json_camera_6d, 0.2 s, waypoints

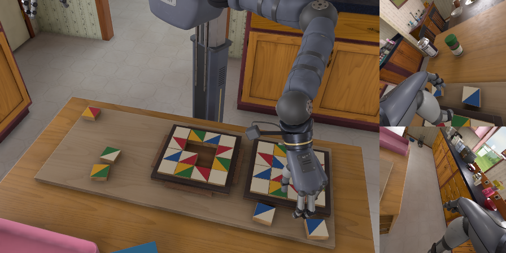R -461 -384 1146, 0 74 68, -75 45 -49, 96, tips 15 -12 123, 21 106 124, 4 106 125, -13 107 122, -28 104 102. L 237 171 812, -1 69 72, -30 -69 66, 54, tips 15 -13 125, 24 -81 125, 6 -81 125, -10 -40 66, -22 -39 59. Base. Camera 754, 0 -74 -68
{"right": {"position": [-0.461, -0.384, 1.146], "rotation": [0.665, 0.503, -0.552, -0.747, 0.451, -0.488], "gripper": 0.096, "thumb": [0.015, -0.012, 0.123], "index": [0.021, 0.106, 0.124], "middle": [0.004, 0.106, 0.125], "ring": [-0.013, 0.107, 0.122], "little": [-0.028, 0.104, 0.102]}, "left": {"position": [0.237, 0.171, 0.812], "rotation": [-0.954, 0.211, -0.214, -0.301, -0.688, 0.660], "gripper": 0.054, "thumb": [0.015, -0.013, 0.125], "index": [0.024, -0.081, 0.125], "middle": [0.006, -0.081, 0.125], "ring": [-0.010, -0.040, 0.066], "little": [-0.022, -0.039, 0.059]}, "base": [0.000, 0.000, 0.000]}

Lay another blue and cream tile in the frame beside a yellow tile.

{"right": {"position": [-0.461, -0.383, 1.146], "rotation": [0.665, 0.503, -0.552, -0.747, 0.451, -0.488], "gripper": 0.096, "thumb": [0.015, -0.012, 0.123], "index": [0.021, 0.106, 0.124], "middle": [0.004, 0.106, 0.125], "ring": [-0.013, 0.107, 0.122], "little": [-0.028, 0.104, 0.102]}, "left": {"position": [0.272, 0.192, 0.798], "rotation": [-0.989, 0.102, -0.107, -0.148, -0.691, 0.707], "gripper": 0.054, "thumb": [0.015, -0.012, 0.125], "index": [0.024, -0.081, 0.125], "middle": [0.006, -0.081, 0.125], "ring": [-0.010, -0.040, 0.066], "little": [-0.021, -0.039, 0.059]}, "base": [0.000, 0.000, 0.000]}
